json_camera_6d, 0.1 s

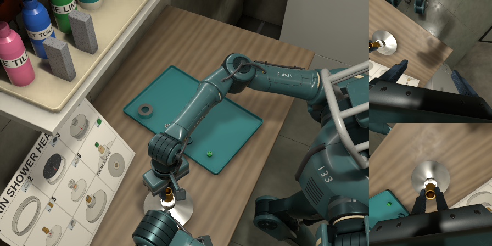R -45 180 1245, 0 58 81, -79 50 -35, 22. L -47 305 963, 1 58 81, -10 81 -58, 110. Base. Camera 1221, -1 -58 -81
{"right": {"position": [-0.045, 0.180, 1.245], "rotation": [0.612, 0.642, -0.462, -0.791, 0.499, -0.354], "gripper": 0.022}, "left": {"position": [-0.047, 0.305, 0.963], "rotation": [0.995, 0.074, -0.067, -0.099, 0.810, -0.578], "gripper": 0.110}, "base": [0.000, 0.000, 0.000]}

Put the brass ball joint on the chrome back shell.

{"right": {"position": [-0.045, 0.183, 1.249], "rotation": [0.612, 0.642, -0.462, -0.791, 0.499, -0.354], "gripper": 0.000}, "left": {"position": [-0.047, 0.305, 0.963], "rotation": [0.995, 0.074, -0.067, -0.099, 0.810, -0.578], "gripper": 0.110}, "base": [0.000, 0.000, 0.000]}
